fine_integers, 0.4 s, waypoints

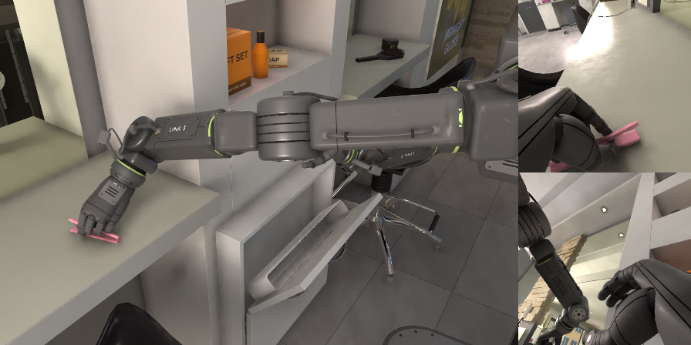R 442 60 885, 40 90 -17, 26 6 96, 36, tips 13 15 104, 18 64 105, 3 64 105, -10 64 102, -23 66 91. L 711 418 824, 47 13 -87, 26 -97 0, 1, tips 12 -30 104, 14 -50 105, 5 -37 57, -8 -34 51, -18 -34 46. Camera 112 830 1337, 42 -75 -51, -87 -50 0
44161,5974,88513,7208,21936,19358,3637,1278,1501,10415,1763,6394,10522,339,6401,10486,-1046,6433,10233,-2292,6598,9143,71074,41811,82359,-29524,-3849,-7646,77,1234,-3026,10394,1353,-5043,10529,496,-3684,5694,-825,-3357,5087,-1771,-3374,4566

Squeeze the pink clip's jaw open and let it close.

44164,5971,88511,7207,21936,19357,3660,1307,1481,10397,1761,6468,10520,339,6397,10490,-1048,6418,10230,-2290,6600,9141,71084,41811,82635,-29523,-3849,-7647,55,1347,-4166,9996,1466,-3965,10082,498,-3735,5372,-823,-3409,4834,-1790,-3479,4340
